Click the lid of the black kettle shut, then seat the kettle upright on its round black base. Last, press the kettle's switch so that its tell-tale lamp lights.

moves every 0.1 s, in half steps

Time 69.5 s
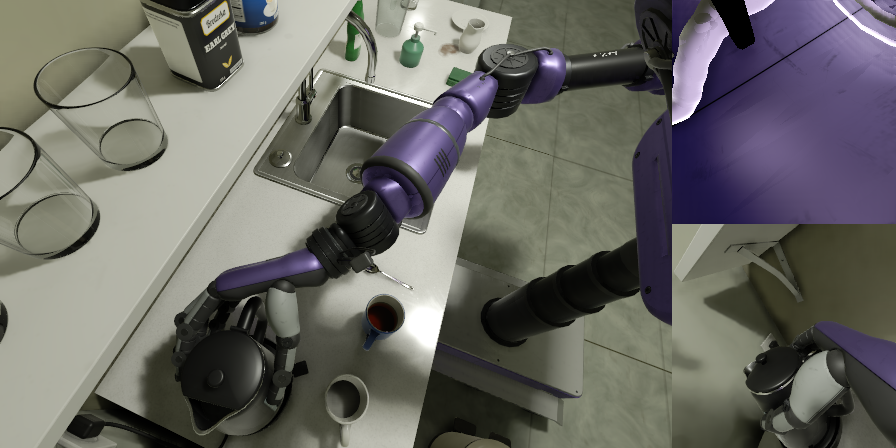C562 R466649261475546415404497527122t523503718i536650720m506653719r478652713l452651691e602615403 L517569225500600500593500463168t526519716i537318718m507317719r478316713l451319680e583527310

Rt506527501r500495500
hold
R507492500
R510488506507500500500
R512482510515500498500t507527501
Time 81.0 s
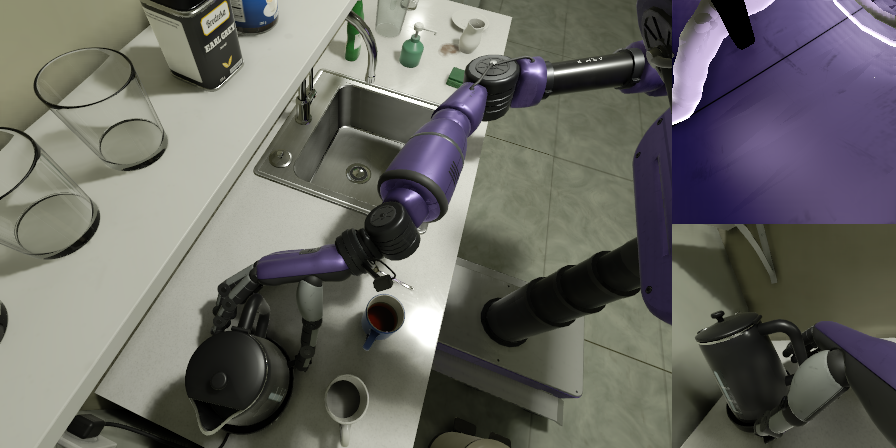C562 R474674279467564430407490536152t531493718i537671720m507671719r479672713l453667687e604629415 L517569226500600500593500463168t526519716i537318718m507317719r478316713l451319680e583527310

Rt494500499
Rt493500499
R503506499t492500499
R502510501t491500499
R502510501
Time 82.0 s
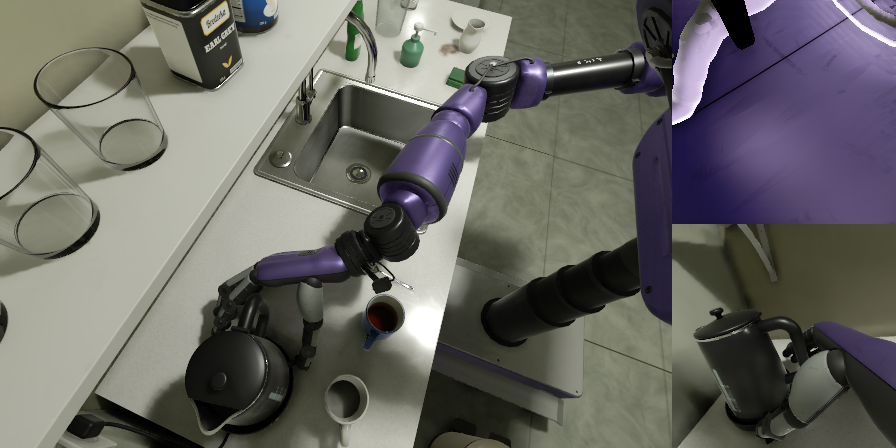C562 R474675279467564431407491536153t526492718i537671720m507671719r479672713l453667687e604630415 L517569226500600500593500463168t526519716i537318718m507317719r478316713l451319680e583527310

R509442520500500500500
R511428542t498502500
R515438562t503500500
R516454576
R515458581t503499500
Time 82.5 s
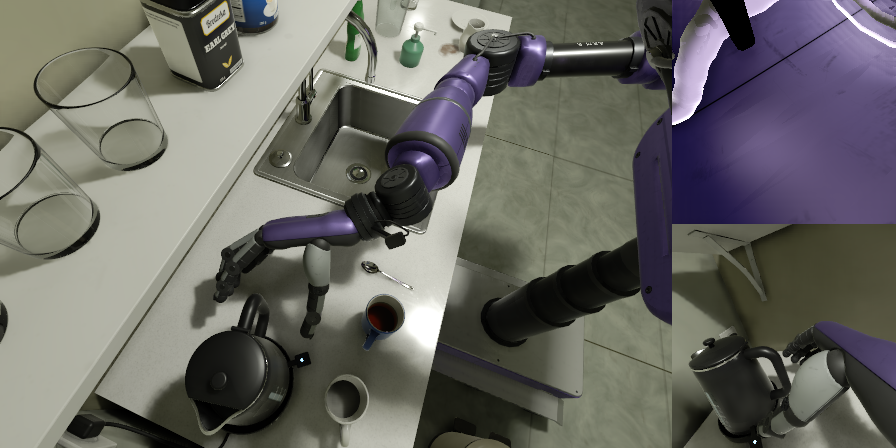C562 R477660294465564431408490538152t525493718i537671720m507671719r479672713l453667687e604622429 L517569226500600501593500463168t526519716i537318718m507317719r478316713l451319680e583527310

R515462581
R517460577
R514470553
R507486523
hold
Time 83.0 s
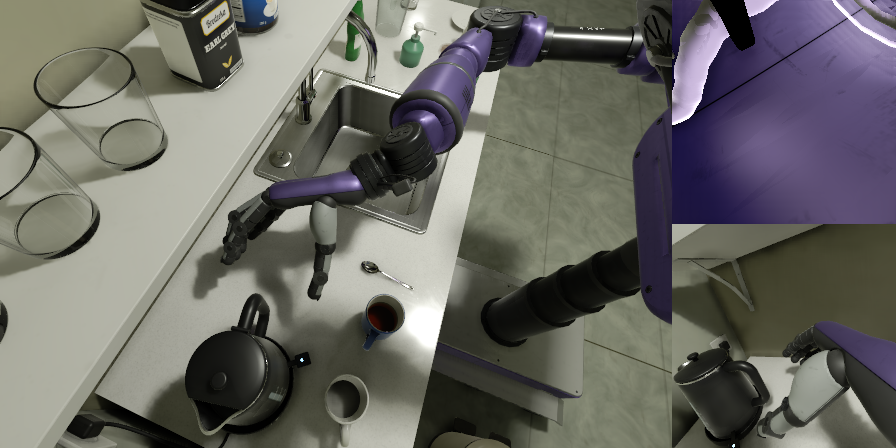C562 R479654308466564431407490536152t526493718i537671720m507671719r479672713l453667687e607618446 L517569226500600500593500463168t526519716i537318718m507317719r478316713l451319680e583527310

hold
hold
hold
hold
R503498499
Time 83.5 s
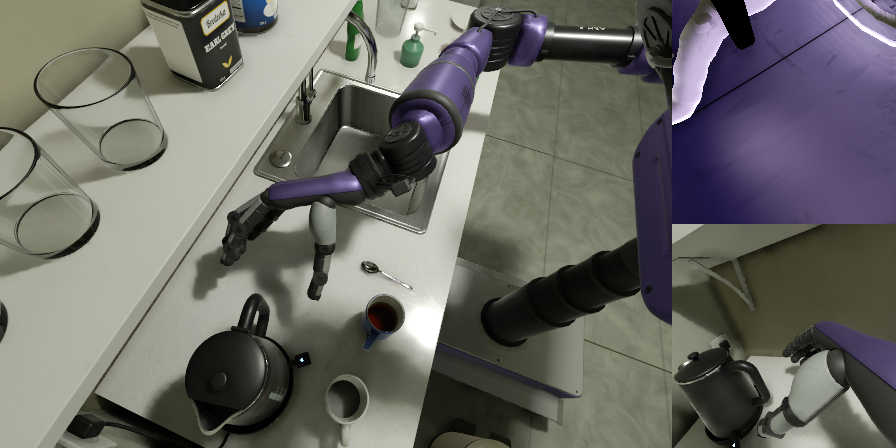C562 R479653308467564431407491536152t526493718i537671720m507671719r479672713l453667687e607617446 L517569226500600500593500463168t526519716i537318718m507317719r478316713l451319680e583527310

hold
R503496499
hold
hold
hold
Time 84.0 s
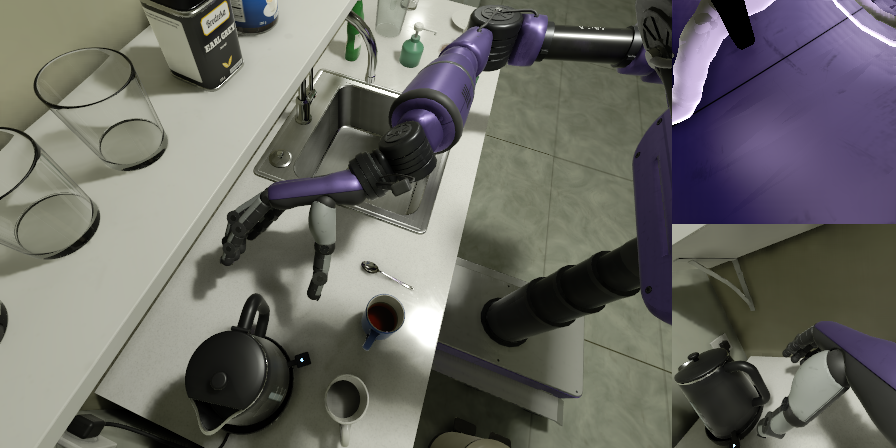C562 R479653308467564431407491536152t526493718i537671720m507671719r479672713l453667687e607617446 L517569226500600500593500463168t526519716i537318718m507317719r478316713l451319680e583527310

hold
hold
hold
hold
hold
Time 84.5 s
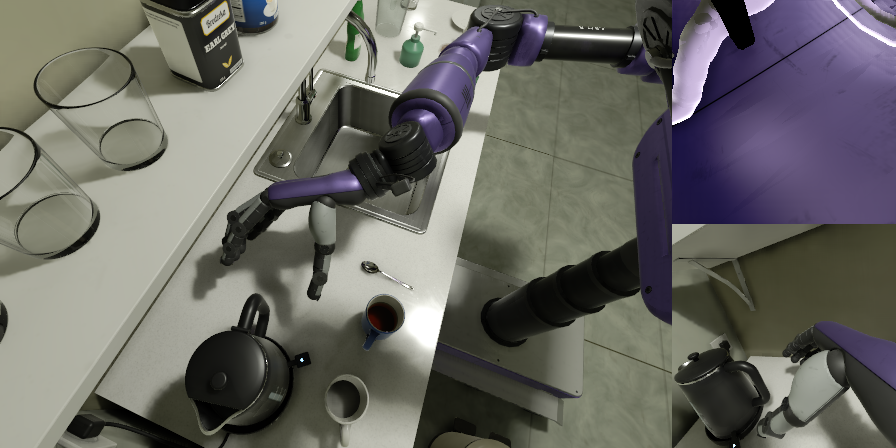C562 R479653308467564431407491536152t526493718i537671720m507671719r479672713l453667687e607617446 L517569226500600500593500463168t526519716i537318718m507317719r478316713l451319680e583527310

done
